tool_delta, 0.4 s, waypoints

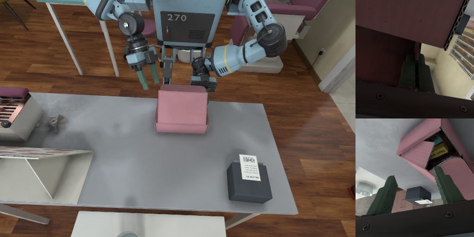R -81 490 532, 29 85 -43, 51 25 82, 57. L 138 568 516, 2 7 -100, 100 7 3, 2. Base. Camera 693, 3 80 60, 100 -4 0

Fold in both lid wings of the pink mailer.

R439532513470528470500 L502501500499502500498 B500500500
